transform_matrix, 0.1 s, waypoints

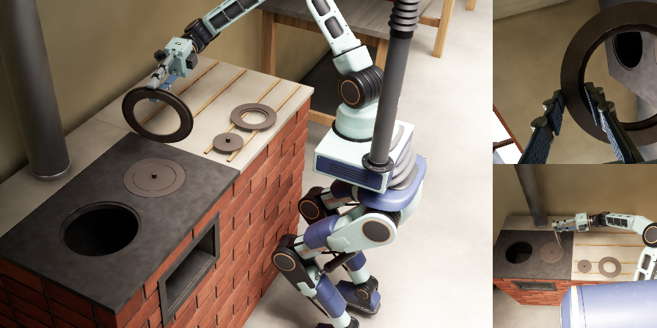R 503 352 1055, -10 98 -15, 1 -15 -99, 35. Base. Camera -371 1501 1923, 36 -70 -62, -88 -47 1
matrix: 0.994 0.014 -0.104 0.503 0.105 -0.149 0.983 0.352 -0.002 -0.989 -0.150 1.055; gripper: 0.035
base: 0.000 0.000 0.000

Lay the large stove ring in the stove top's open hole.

matrix: 0.994 0.015 -0.105 0.502 0.106 -0.146 0.984 0.353 0.000 -0.989 -0.147 1.057; gripper: 0.025
base: 0.001 0.046 -0.005
